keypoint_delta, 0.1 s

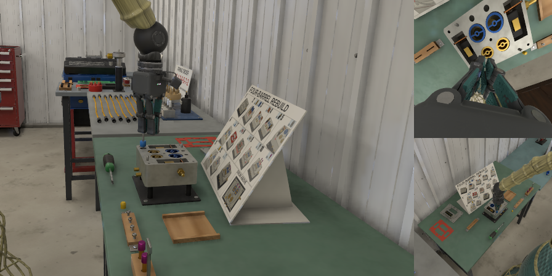R -143 250 1032, -1 100 0, -47 -1 -88, 5. Base. Camera 413, 1 26 97, 100 -6 0

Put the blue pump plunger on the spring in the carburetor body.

R501502500498501497503501504 B500500500
